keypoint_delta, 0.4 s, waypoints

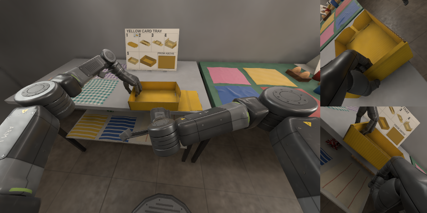R -23 396 281, -2 96 26, -9 -26 96, 0, tips 21 44 80, 17 47 124, 7 44 75, -10 40 66, -23 39 60. L -162 398 495, 0 100 0, -99 0 14, 5, tips 15 -39 124, 21 -59 125, 4 -59 124, -12 -62 121, -27 -61 109. Base. Head 6 36. Camera 1266, -1 71 70, 100 2 0

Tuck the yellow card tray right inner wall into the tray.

R552536472500502494499500502t499501500i500500500m500500500r500499500l500500500 L497500498505501499494500499t500491497i500508497m500502499r500500500l500500500 B500500500
